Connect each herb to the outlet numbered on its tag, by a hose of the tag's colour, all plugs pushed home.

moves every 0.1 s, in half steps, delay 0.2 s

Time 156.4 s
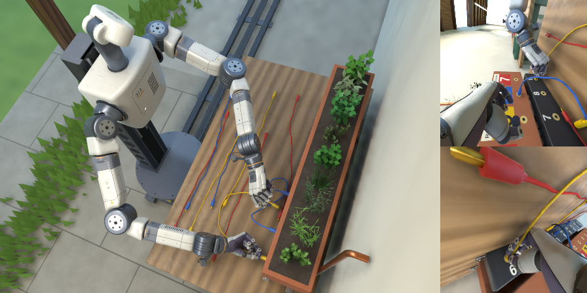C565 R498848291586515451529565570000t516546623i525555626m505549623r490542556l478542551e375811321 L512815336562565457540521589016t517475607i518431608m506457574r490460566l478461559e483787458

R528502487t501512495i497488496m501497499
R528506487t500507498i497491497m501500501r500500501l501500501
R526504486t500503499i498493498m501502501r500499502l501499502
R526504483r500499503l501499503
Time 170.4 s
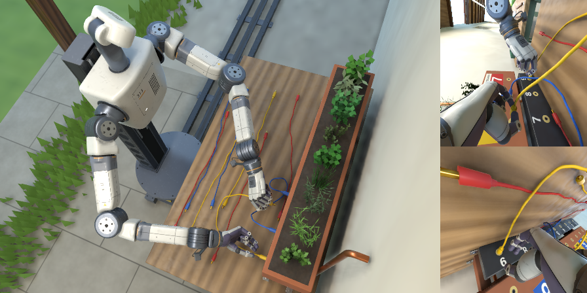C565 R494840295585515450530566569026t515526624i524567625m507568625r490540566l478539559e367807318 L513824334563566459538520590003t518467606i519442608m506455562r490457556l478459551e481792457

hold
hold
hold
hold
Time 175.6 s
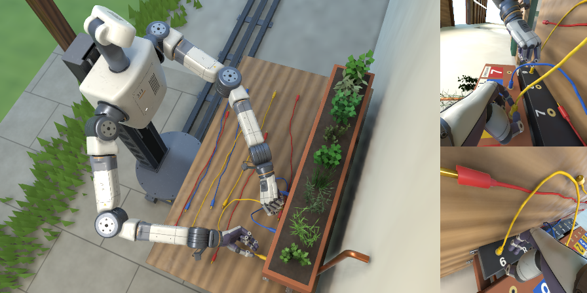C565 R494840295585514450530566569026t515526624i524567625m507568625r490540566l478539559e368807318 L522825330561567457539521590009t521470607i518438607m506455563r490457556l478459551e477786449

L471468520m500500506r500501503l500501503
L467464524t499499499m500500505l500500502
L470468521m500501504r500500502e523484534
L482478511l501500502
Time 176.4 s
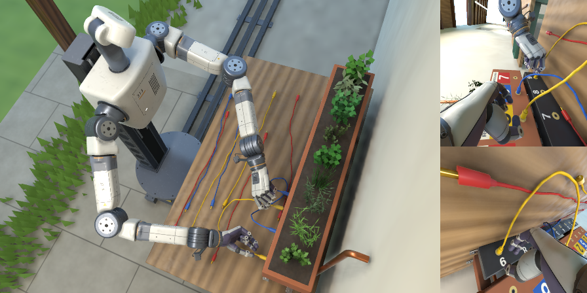C565 R494840295585514450530566569026t515526624i524567625m507568625r490540566l478539559e367807318 L514817335561567457539521589016t517475607i517431607m506457574r490459563l479461558e484782457

Lt500502504i500496506m500500504
Lt500512513i500485515m499496522
Lt500525517i501472516m498473543
Lt499532512i504470509m499448544r500501501
Lt499524504i505483503m500445527
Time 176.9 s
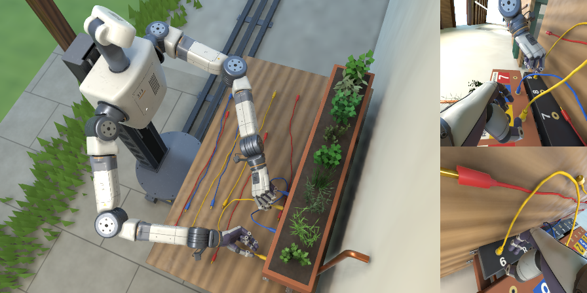C565 R494840295585514450530566569026t515526624i524567625m507568625r490540566l478539559e367807318 L515817335561567457539521589039t518487620i517414623m505452599r490459565l478461559e484782457

Lt498512499i506492499m502463507
Lt498505499m502483500
Li502497499m501494499
hold
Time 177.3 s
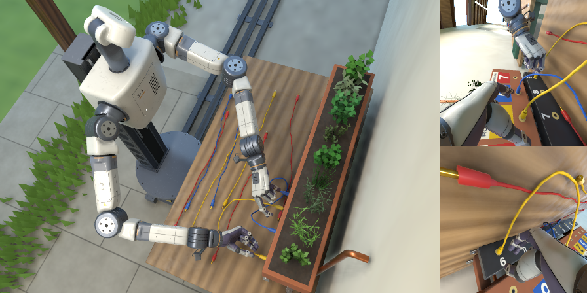C565 R494840295585514450530566569026t515526624i524567625m507568625r490540566l478539559e367807318 L515817335561567457539521589096t516510624i523397625m506398626r490460566l478461560e484782457

Lt500495501i500505500m500506499
L500500500503500494500t500484501i500512500m500512500
L500500500505500488500i500510500m500513500
L497500500505500483500t500488500i500506498m500513500
L497502500506500481500t500488500i500509499m500512500
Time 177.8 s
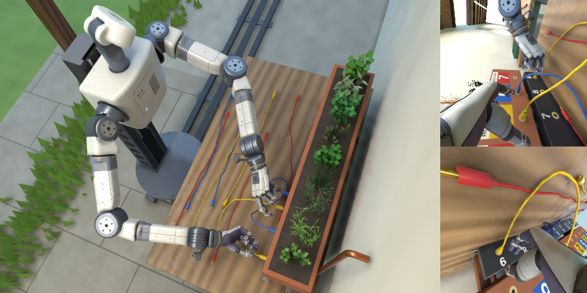C565 R494840295585514450530566569026t515526624i524567625m507568625r490540566l478539559e367807318 L515817335563565458540519590082t515502625i523406627m506403625r490460566l478461560e483782457

L497502500509500478500t500486500i500512500m500512500
L497502500509502478500t500487500i500513500m500512500
L496502502509502478500t500489500i500512500m500512500
L496502502507502480500t500491500i500512500m500512500
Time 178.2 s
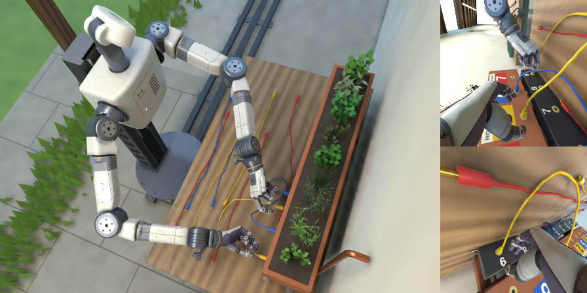C565 R494840295585514450530566569026t515526624i524567625m507568625r490540566l478539559e367807318 L515817335571559461542510590057t515488624i524415625m506416625r490460566l478461560e483783457

L499502501506500478500t500501500i500501500m500501500
L499502501506500478500t501493498i500504499m500504499r500500498l501500499
L497502500509500478500t500497500i500504500m500503500r499500500l501500500
L497502500509500478500i500504500r500500501
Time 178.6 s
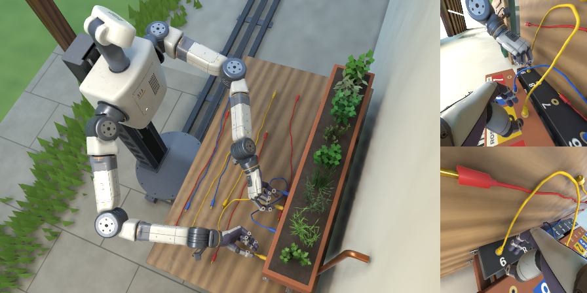C565 R494840295585514450530566569026t515526624i524567625m507568625r490540566l478539559e367807318 L514817336579550463543499590034t515477624i524429625m506429625r490460566l478461560e483783456

L497500500509500478500t500502501i500500501m500500501r500500501
L499502501507502480500t500492498i500503499m500504499r500500499l500500499
L499502501507502480500t500499500i501500500m500501500r500499500l500501500
L499502501507500480500t500492498i500504499m500504499r500500499l500500499
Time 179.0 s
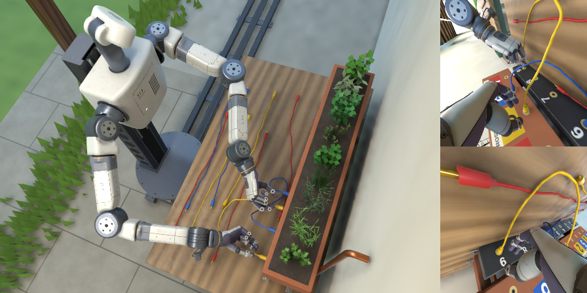C565 R494840295585514450530566569026t515526624i524567625m507568625r490540566l478539559e367807318 L514817336586537466542485589029t515475624i524431625m506432625r490460566l479461559e482784455

L497502500507500477500t500503501i500498501m500499501r500500501l500500501
L499502501509500478500i500500501
L499506501506500481500
L501506499505502486500i500501500m500499500
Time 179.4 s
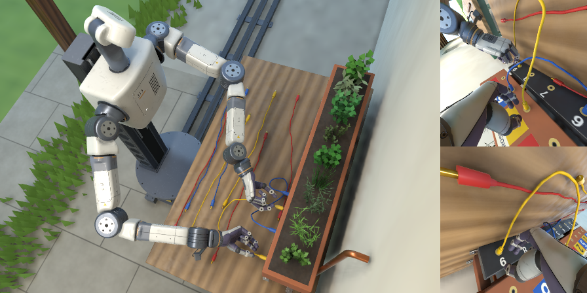C565 R494840295585514450530566569026t515526624i524567625m507568625r490540566l478539559e367807318 L514817336591525467540474588023t515471624i524432625m506434625r490460566l479461559e481784454

L501514496504502490500
L503520494
L501524493
L503522494
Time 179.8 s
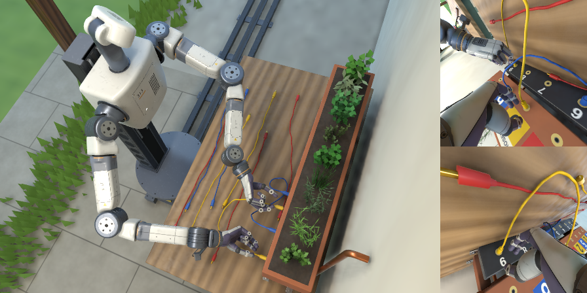C565 R494840295585514450530566569026t515526624i524567625m507568625r490540566l478539559e367807318 L514818336593518467537467587026t515474624i524433626m506433625r490460566l479461560e480786452

L503520494
L503520494
L501512496
hold
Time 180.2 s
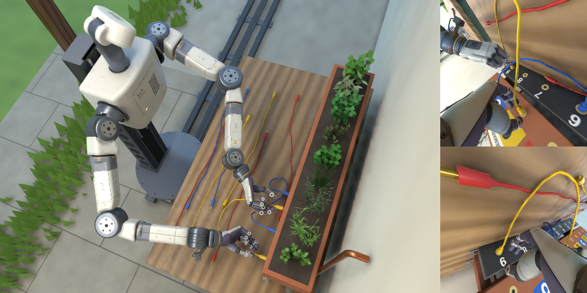C565 R494840295585514450530566569026t515526624i524567625m507568625r490540566l478539559e367807318 L515823335593518467537467587026t515474624i524433626m506433625r490460566l479461560e478789451

hold
Lt500495500i500506500m500505500
hold
Lt500495500i500506500m500505500
Lt500496500i500506500m500506500
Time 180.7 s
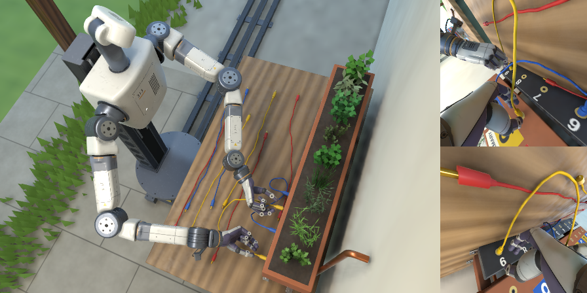C565 R494840295585514450530566569026t515526624i524567625m507568625r490540566l478539559e367807318 L515824334593518467537467587021t515471624i524436626m506435626r490460566l479461560e478789450

Lt500496500i500506500m500505500
Lt500496500i500506500m500506500
Lt500496500i500507500m500506500
Lt500495500m500506500
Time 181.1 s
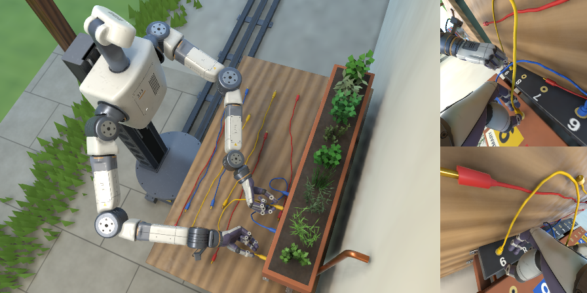C565 R494840295585514450530566569026t515526624i524567625m507568625r490540566l478539559e367807318 L515824334593518467537467587009t515466624i524443626m506442626r490460566l479461560e478789451

Lt500495500m500506499
Lt500497499i499505498m500503498
Lt500488496i498509497m499507496r500500498l500500498
Lt501481492i496513495m499511494r500500497l501500497
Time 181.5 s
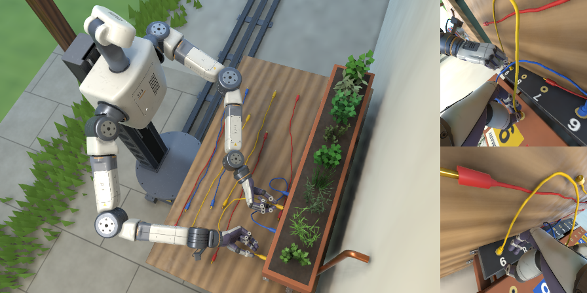C565 R494840295585514450530566569026t515526624i524567625m507568625r490540566l478539559e367807318 L515824334593518467538467587002t516463625i525448626m506446627r490460566l479461560e478789450

Lt502477491i496513495m499513494r500500497
Lr500500497l501499497
Li496512495r500500497
Lt502477491r500500497l500500498
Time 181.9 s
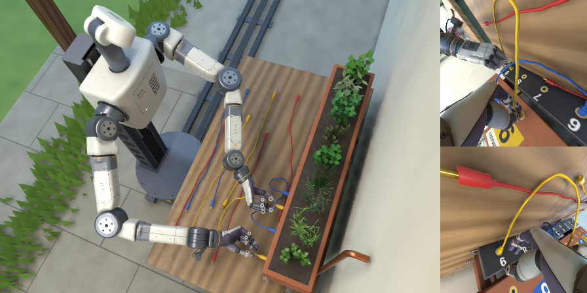C565 R494840295585514450530566569026t515526624i524567625m507568625r490540566l478539559e367807318 L515824334593518467538467587000t515463625i524451625m506447626r490460564l479461557e478789451

Lr500500497l500500498
Lt502476490m499513493l500500498e497510503
Lr500499497l500499498
L503498503l500499498
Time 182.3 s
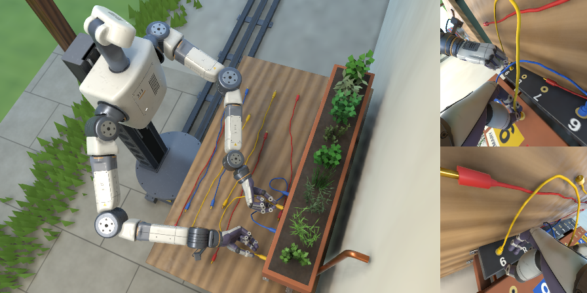C565 R494840295585514450530566569026t515526624i524567625m507568625r490540566l478539559e367807318 L515824334593518466538467587000t515462625i526452625m506447626r490460560l479460555e478789451

L504496501l500499498
L507496501r500499498
L510498498t502481492i495509496m501504498l500499499
L514502496t503479491m500505497r499499499
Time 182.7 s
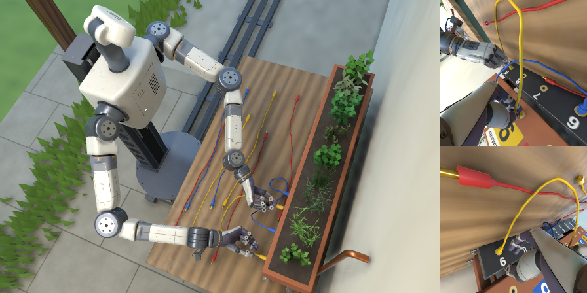C565 R494840295585514450530566569026t515526624i524567625m507568625r490540566l478539559e367807318 L515823335593518467537467587000t515459624i525453625m505454622r490459557l478459552e478790451

L514502496i495510495r499498499
L514502496
L514502496
Lm501505497
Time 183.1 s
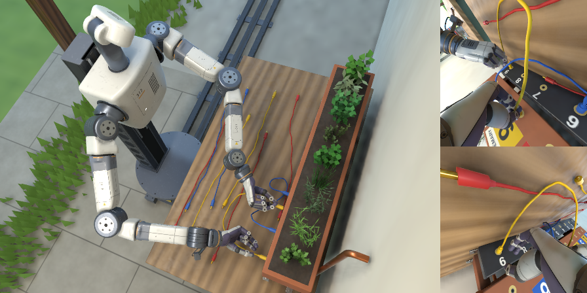C565 R493840295585514450530566569026t515526624i524567625m507568625r490540566l478539559e367807318 L516823335593518467537467587000t515458623i524453625m504454622r490457556l478458551e478790451

hold
hold
L511500494
L512500492
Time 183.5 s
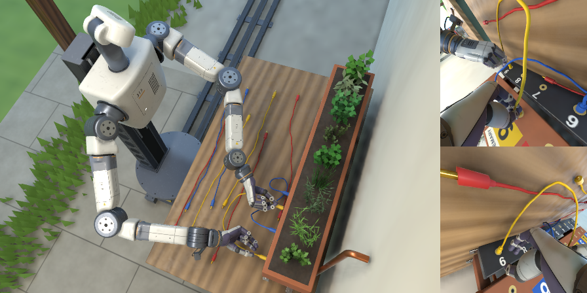C565 R493840295585514450530566569026t515526624i524567625m507568625r490540566l478539559e367807318 L516823335593518467537467587000t515457623i524453624m505454623r490457556l478458551e478790451

L518502492
L522504493
L532504494
L537506495500498500500
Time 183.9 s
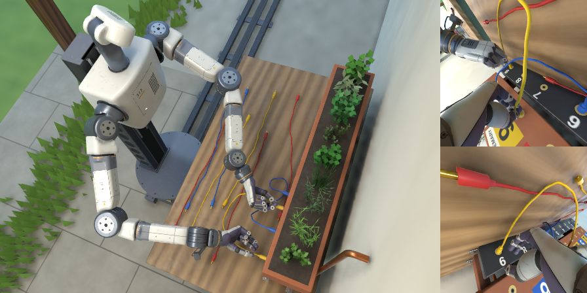C565 R493840295585514450530566569026t515526624i524567625m507568625r490540566l478539559e367807318 L516823334592518466538468587000t515457623i524453624m505454622r490457556l478458551e477790450

L538506499t502485494i496508497m500504498
L538506499t501490497i497506498m501501500r500500501
L537504495t500495499i498504499m501499501r500501502l501501502
L528504493t500497499r500501503l501501503
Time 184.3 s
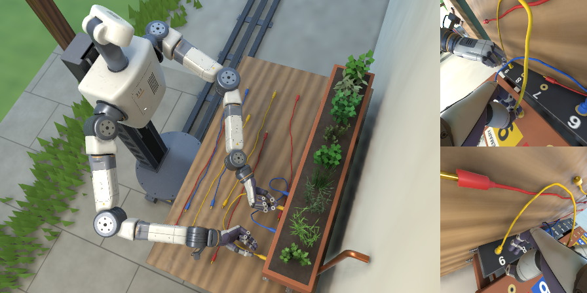C565 R493839295585514450530566569026t515526624i524567625m507568625r490540566l478539559e367807318 L518823334593518467538468587000t516457623i524453625m505454622r490457556l478458551e477790450

L526508491i498504499r500501503l501501503
L526512491r500501503l500501503
hold
L528510496r500501502
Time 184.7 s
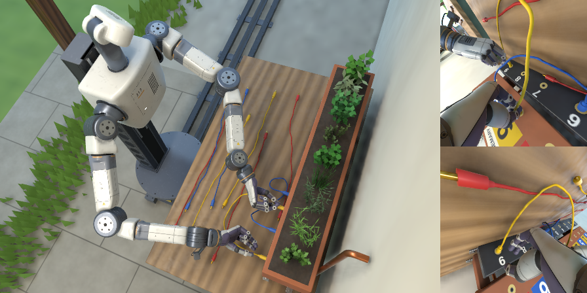C565 R493839295585514450530566569026t515526624i524567625m507568625r490540566l478539559e367807318 L518823334593518467538468587000t516458623i525453625m505455622r490458559l479459554e477790450

L530508497
hold
hold
L520506499
L511504499m501497502
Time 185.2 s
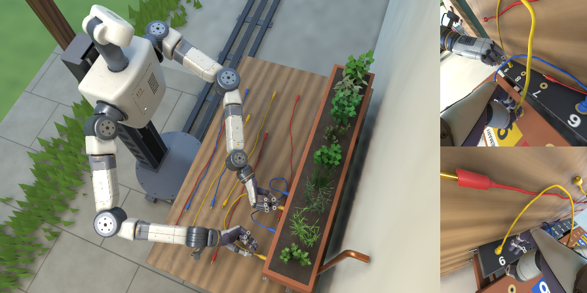C565 R493839295585514450530566569026t515526624i524567625m507568625r490540566l478539559e367807318 L518823334593518467538468587000t516459623i525454624m505455622r490459562l478460556e477790450

L507502498t499500500i499498500m501493502r500500501l501500501
L503502500t499508501i500489502m501484503r500500502l500500502
Lt499514501i500483501m501480503r500500504
Lt499513501i499481500m501479503r500501503l500500502
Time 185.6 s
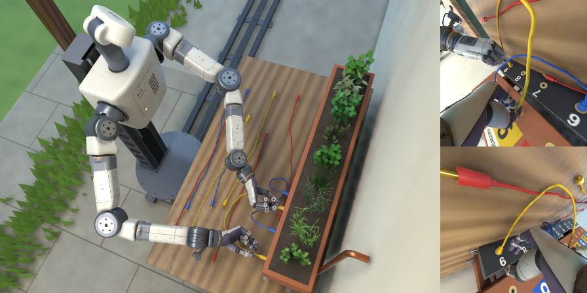C565 R494840295585514450530566569026t515526624i524567625m507568625r490540566l478539559e368807318 L518823334593518467537468587000t516459623i525452625m506454622r490459562l478460556e477790450

Li501482498m500480504r500500502
Li499485498m500480505r500500501
Li499495499m500481505l501500501
L500500497t500501500i499502501m500496502
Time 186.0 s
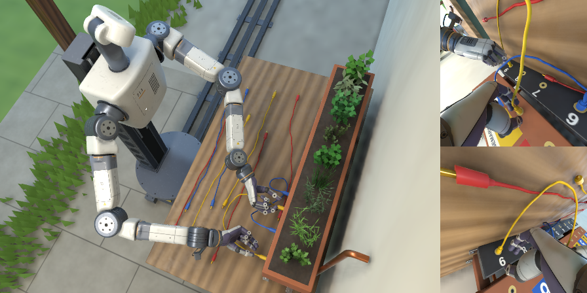C565 R494840295585514450530566569026t515526624i524567625m507568625r490540566l478539559e368807318 L517823334593518467537468587023t515473625i524432625m506438622r490460566l478460558e477790451

L488486505i500504501m500505500l500501501
L478474513i500504501m500508499l500501501
L475464516
L478464515
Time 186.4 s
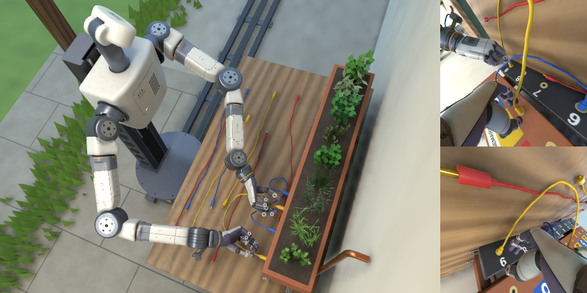C565 R494840295585514450530566569026t515526624i524567625m507568625r490540566l478539559e367807318 L516821335593518467537468587028t515474625i523432625m506430626r490460566l478461560e479789452

L488476511
L496490504
hold
hold
